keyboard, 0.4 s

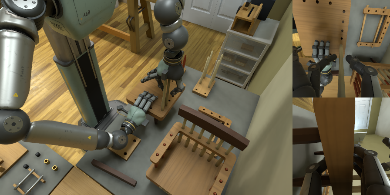R 19 691 527, 55 -1 84, -2 -100 0, 20, tips 0 -19 144, 23 18 146, 0 18 146, -23 18 146. L 83 577 485, 0 100 -2, 83 -1 -55, 22, tips 0 21 145, 23 -102 129, 0 -19 146, -23 -102 129. Base. Camera 823, 0 79 61, 100 0 0

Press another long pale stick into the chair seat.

R> x15 L> r56 s1
